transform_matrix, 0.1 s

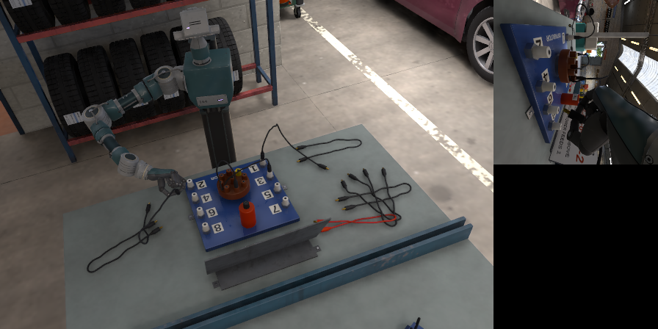R 562 -120 99, 67 44 -60, -44 88 17, 2, tips 19 36 105, 18 62 107, 6 45 63, -10 42 56, -22 41 51. Base. Camera 1705 209 1283, -73 -3 -68, 4 100 -9
matrix: -0.603 -0.436 0.668 0.562 -0.146 0.884 0.445 -0.120 -0.784 0.171 -0.597 0.099; gripper: 0.002; thumb: 0.019 0.036 0.105; index: 0.018 0.062 0.107; middle: 0.006 0.045 0.063; ring: -0.010 0.042 0.056; little: -0.022 0.041 0.051
base: 0.000 0.000 0.000

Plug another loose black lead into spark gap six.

matrix: -0.457 -0.490 0.742 0.565 -0.146 0.864 0.481 -0.095 -0.877 0.111 -0.467 0.106; gripper: 0.000; thumb: 0.020 0.050 0.097; index: 0.021 0.046 0.100; middle: 0.006 0.045 0.064; ring: -0.011 0.042 0.056; little: -0.021 0.041 0.051
